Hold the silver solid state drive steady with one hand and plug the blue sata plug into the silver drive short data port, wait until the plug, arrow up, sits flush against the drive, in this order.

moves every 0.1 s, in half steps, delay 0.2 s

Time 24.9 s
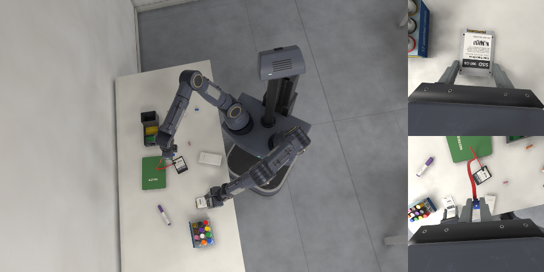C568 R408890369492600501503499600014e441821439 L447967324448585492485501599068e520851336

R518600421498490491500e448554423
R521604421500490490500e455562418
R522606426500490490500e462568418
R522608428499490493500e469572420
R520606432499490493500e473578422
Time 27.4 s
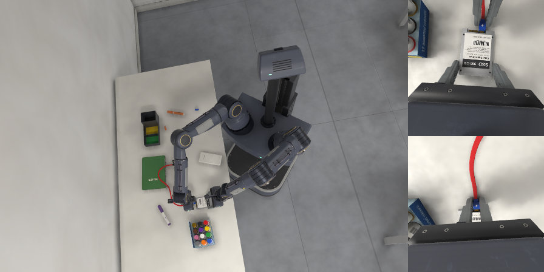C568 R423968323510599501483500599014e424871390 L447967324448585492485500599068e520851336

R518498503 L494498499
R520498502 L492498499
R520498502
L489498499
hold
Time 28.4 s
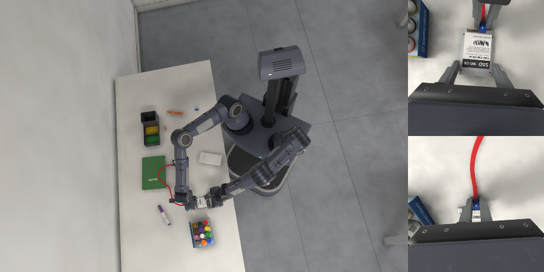C568 R424967323510600501484501599014e425870390 L447967324449585492485500599068e521851336

R500498500
hold
R501498502 L501498502
R504498502
L500498500
L500498500
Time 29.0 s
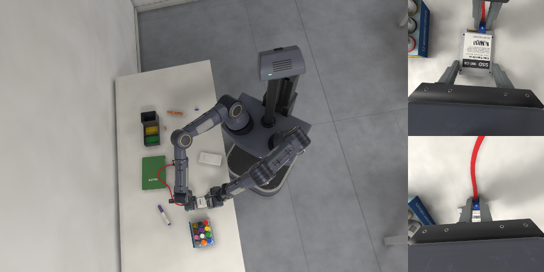C568 R424968323511599501483500599014e424870390 L447967324448585492485500599068e520851336

hold
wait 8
R504498502500500500515
R504498502500500500510
hold
hold
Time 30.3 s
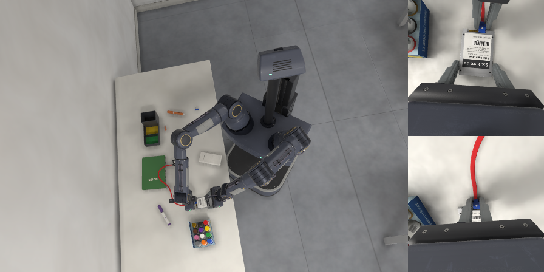C568 R424967323510599501483500599014e425870390 L447967324448585492485500599068e520851336

hold
hold
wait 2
R500496500
R500484500
R501468502 L501498502500500500515
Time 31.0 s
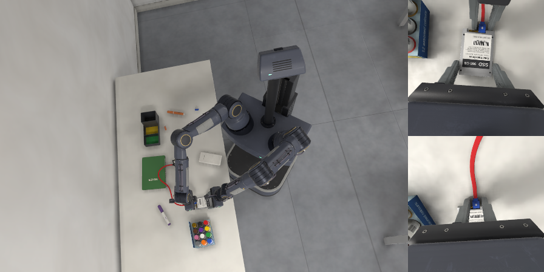C568 R425967323511599501483500599024e425870390 L447967324448585492485500599068e520851336

R501454502
R497442503
R491426502
R487414503
R487416506e501470517
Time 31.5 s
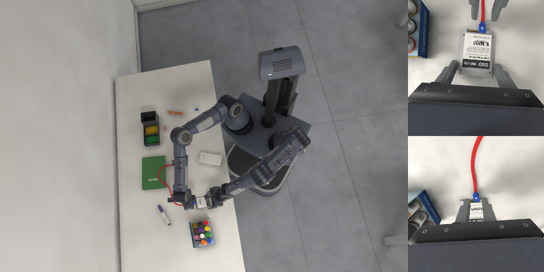C568 R424956323510599501483501599024e425862393 L447966324448585492485500599083e520851336

R487432506 L501496502
R491460505 L504484502
L510468502
R503498500 L515452503
L521440506
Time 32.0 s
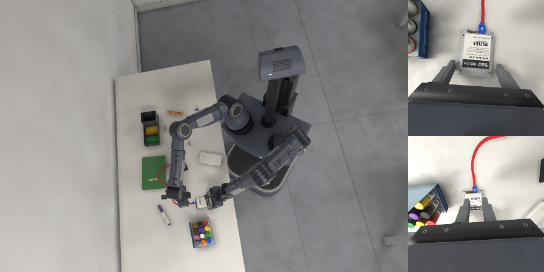C568 R420940324511599501483501599024e426856397 L447964324448585492485501599083e523849336

L532424510
L541416513e575448494
L543422514e575454494
L536438512e560466498
L522464508e537482498
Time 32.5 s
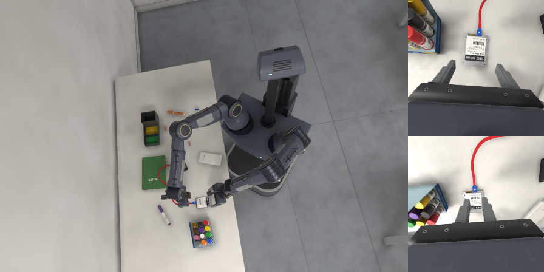C568 R420940324511599501483500599024e426856397 L455946327448585491485501599083e538835337

Le512498496
L501500502
hold
hold
hold
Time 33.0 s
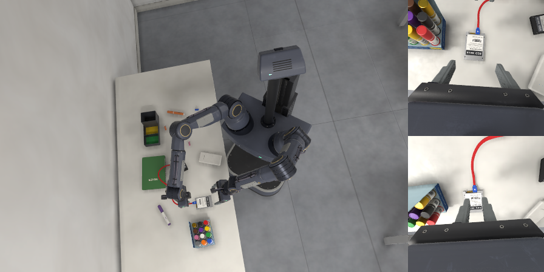C568 R420940324511599501483500599024e426856396 L459939328448585492485500599083e543832337

hold
hold
hold
hold
hold
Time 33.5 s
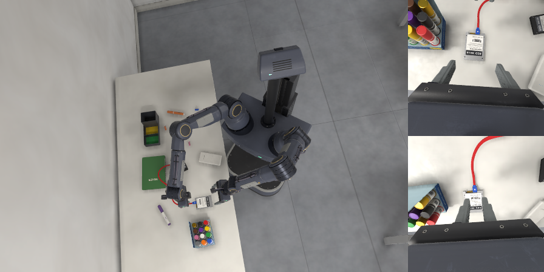C568 R420940324511599501483500599024e426856396 L459939328448585492485500599083e543832337

hold
hold
hold
hold
hold
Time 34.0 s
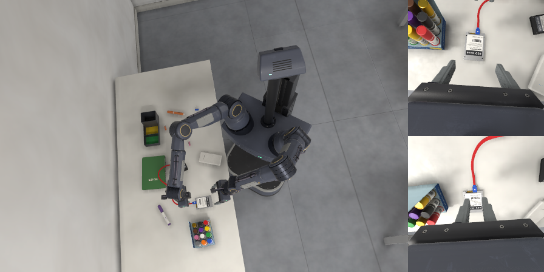C568 R420940324511599501483500599024e426856396 L459939328448585492485500599083e543832337

hold
hold
hold
hold
hold
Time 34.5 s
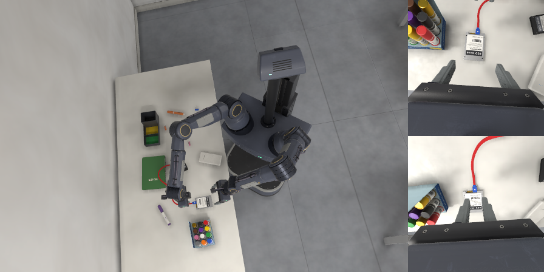C568 R420940324511599501483500599024e426856396 L459939328448585492485500599083e543832337

done
